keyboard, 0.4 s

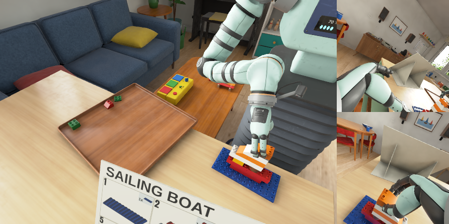R 254 408 278, 31 92 -22, -59 1 -81, 26, tips 12 21 104, 19 58 105, 3 59 105. L 562 397 112, -89 16 43, 43 -5 90, 81, tips 13 10 103, 18 -89 104, 3 -89 105. Base. Camera 549, 0 70 71, 100 0 0

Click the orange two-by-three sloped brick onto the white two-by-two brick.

R> f7 w1 k1 x15 thumb 1 1 0 index 0 1 1
